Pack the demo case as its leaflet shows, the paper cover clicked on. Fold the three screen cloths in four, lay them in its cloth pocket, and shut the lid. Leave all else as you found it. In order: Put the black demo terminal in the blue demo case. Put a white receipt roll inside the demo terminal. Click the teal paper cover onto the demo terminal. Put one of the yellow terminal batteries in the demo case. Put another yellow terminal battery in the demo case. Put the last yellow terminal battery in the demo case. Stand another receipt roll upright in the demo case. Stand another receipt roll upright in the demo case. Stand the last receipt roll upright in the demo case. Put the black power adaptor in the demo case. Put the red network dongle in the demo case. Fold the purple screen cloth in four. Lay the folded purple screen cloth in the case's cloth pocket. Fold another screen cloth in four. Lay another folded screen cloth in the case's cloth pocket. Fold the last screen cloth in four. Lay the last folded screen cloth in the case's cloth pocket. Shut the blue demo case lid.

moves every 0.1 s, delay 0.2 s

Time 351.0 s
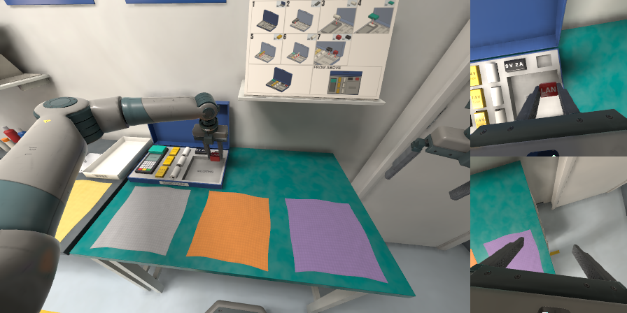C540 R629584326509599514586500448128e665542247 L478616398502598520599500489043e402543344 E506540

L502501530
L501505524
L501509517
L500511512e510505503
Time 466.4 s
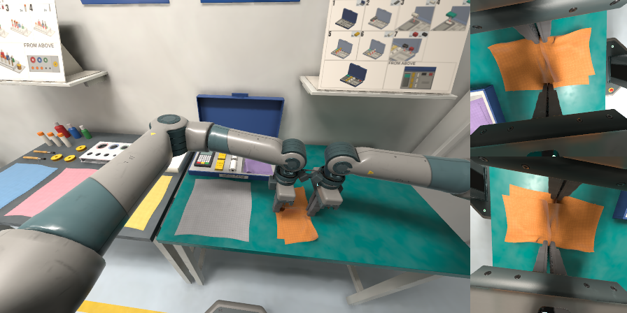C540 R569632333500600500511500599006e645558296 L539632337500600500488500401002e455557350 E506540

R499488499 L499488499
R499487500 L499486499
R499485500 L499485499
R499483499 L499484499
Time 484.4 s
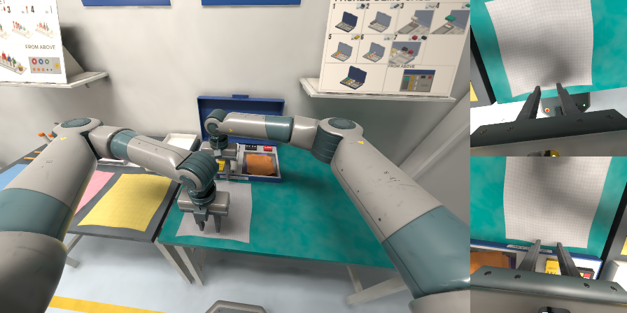C540 R486627371500600501401500511042e564554338 L480627316500600500599500489042e400557342 E506540

R502515500 L503516498500499500500
R502511499 L502512499
R501507499 L502508498
R501505499 L501505499500500500500
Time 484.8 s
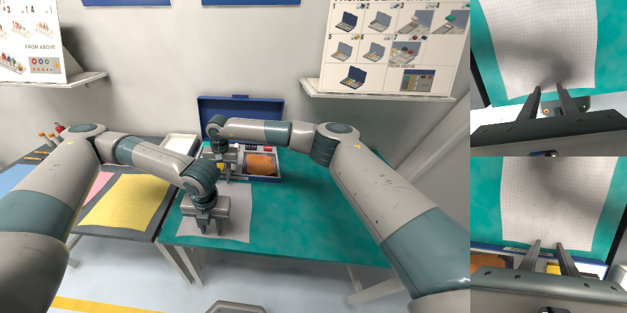C540 R486632371500600499400500510042e564558337 L481632316500600500600500491042e401561342 E506540

R501505499 L501504499
L500503499
hold
hold
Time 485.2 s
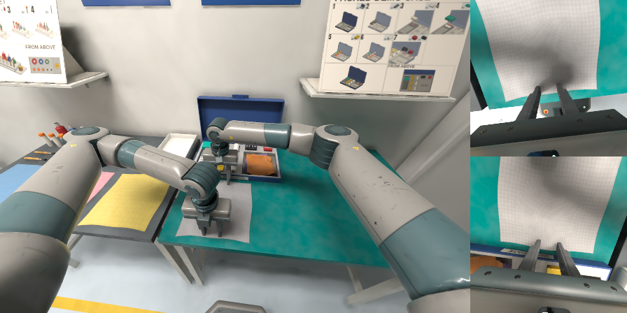C540 R486634371500600500400500510042e564559337 L481634316500600500600500491042e401563342 E506540

R501500499500500500492 L501501499500500500492
hold
R501500499500500500490 L501501499500500500490
hold
R501500499500500500510 L501500499500500500509
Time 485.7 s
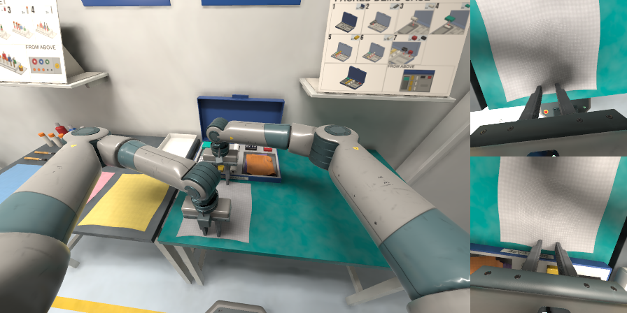C540 R487634371500600500400500510027e564559338 L481634316500600500600500491028e401563342 E506540

hold
hold
hold
hold
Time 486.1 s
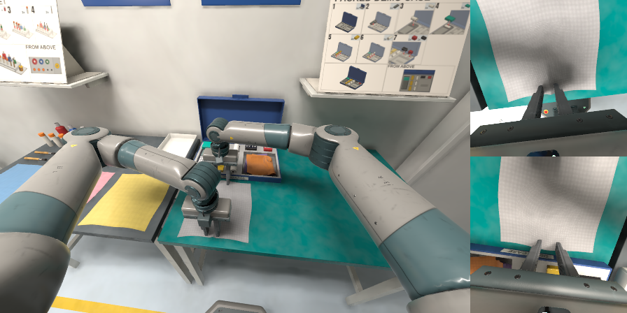C540 R487634371500600500400500510037e564559338 L481634316500600500600500491028e401563342 E506540

hold
hold
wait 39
R501500499500500500492 L500501499500500500492
hold
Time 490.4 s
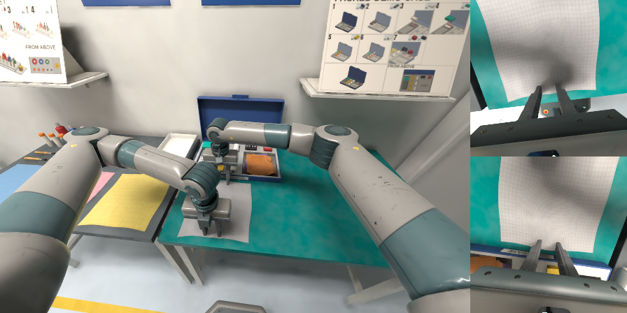C540 R486634371500600500400500510037e564559338 L481634316500600500600500491037e401563342 E506540

hold
hold
R501500499500500500495 L501501499500500500496
hold
R501500499500500500494 L501501499500500500493
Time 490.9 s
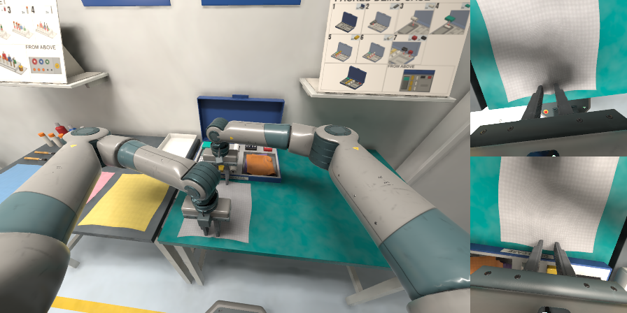C540 R487634371500600500400500510024e564559338 L481634316500600500600500491025e401563342 E506540

hold
R501500499500500500494 L501500499500500500494
hold
R501500499500500500493 L501501499500500500494
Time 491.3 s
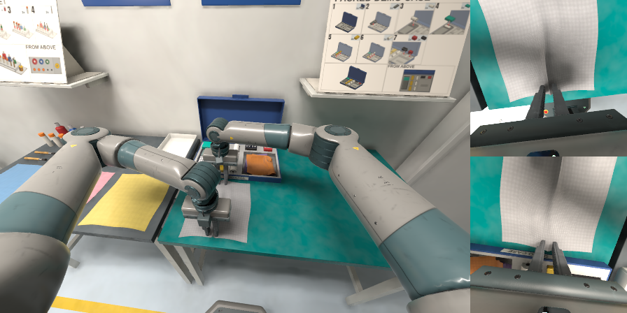C540 R487634371500600500400500510013e564559338 L481634316500600500600500491013e401563342 E506540

R501500499500500500493 L501501499500500500494
R501500500500500500495 L500500498500500500495
hold
hold
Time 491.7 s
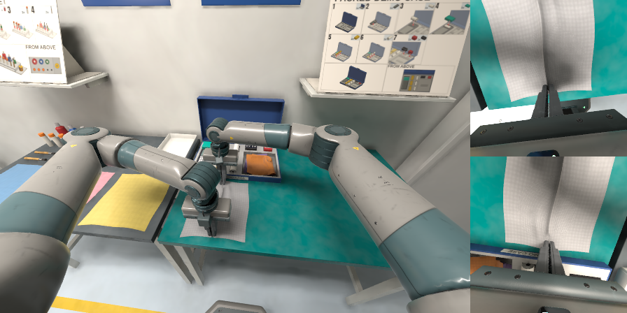C540 R487634371500600500400500510002e564559338 L481634316500600500600500491002e401563342 E506540

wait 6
R500496499 L500497498
R501492499 L500492498
R501489499 L501489498
R501487499 L501487498
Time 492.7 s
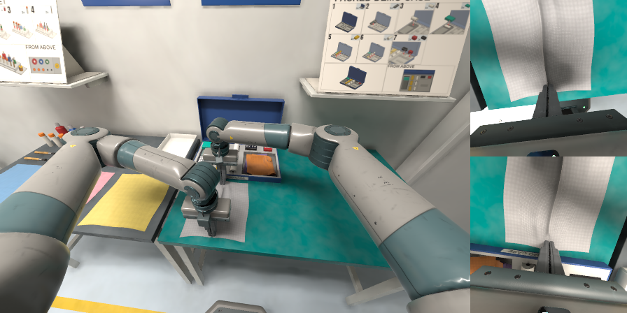C540 R486634371500600499400500510002e564558337 L481634316500600500600500491002e401562342 E506540

R501487499 L502487498
R502486499 L502486498
R505484499 L505485498
R508482498 L508483498
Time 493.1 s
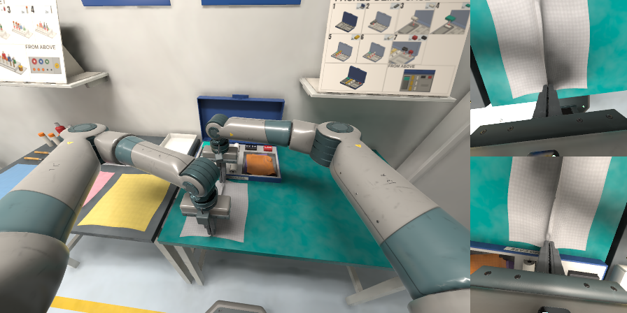C540 R487630371500600499400500510002e565556338 L481629316500600500600500491002e401559343 E506540

R511481498 L510481498
R513481498 L511481497
R512480497 L512481497
R512480497 L512480497
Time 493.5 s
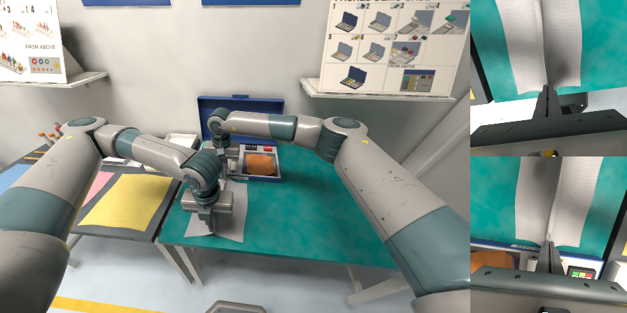C540 R489623371500600500400500510002e568552337 L484623315500600500600500491002e405554344 E506540

R512480497 L512480496
R513480497 L512480497
R514480498 L513481497
R515481498500501500500 L514482497
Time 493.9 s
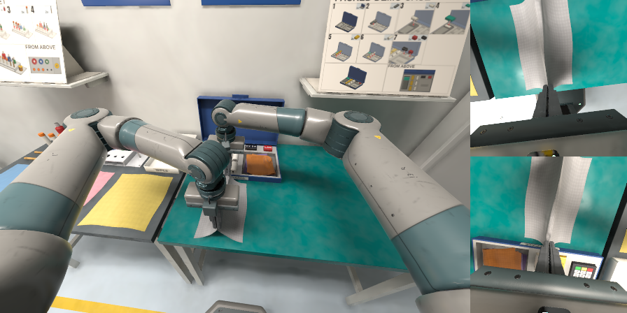C540 R493617370500600500400500510002e573548337 L488616314500600500600500491002e410549346 E506540

R516483497 L517483496500501500500
R518484497 L518484496
R520485496 L520485496
R522486496 L521486496
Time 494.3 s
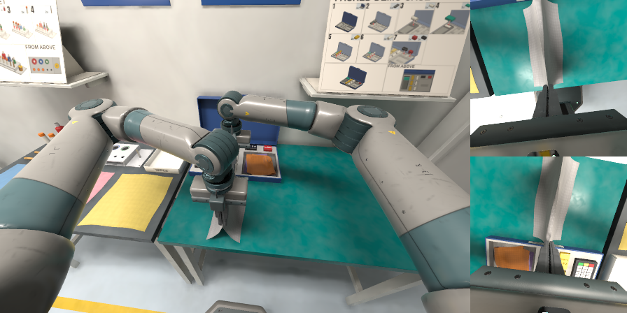C540 R499610369500600500401500510002e578544336 L493610314500600500600500490002e417544348 E506540

R523486496 L522486496
R523486496 L522487495
R523487496 L523488495
R524489496 L523490496
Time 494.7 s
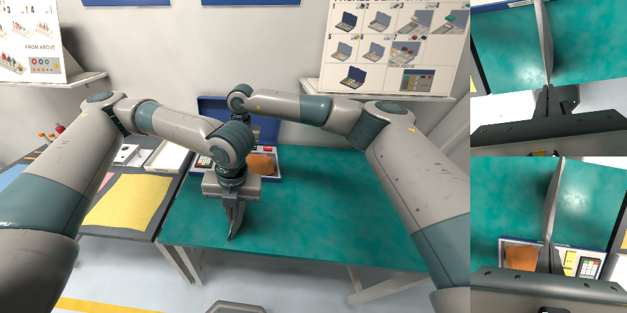C540 R506605368500600500401500510002e585542334 L500605313500600500599500490002e426540349 E506540

R524492496 L524492496
R525494496 L525494496
R526497496 L526496496500501500500
R526498496 L526498496
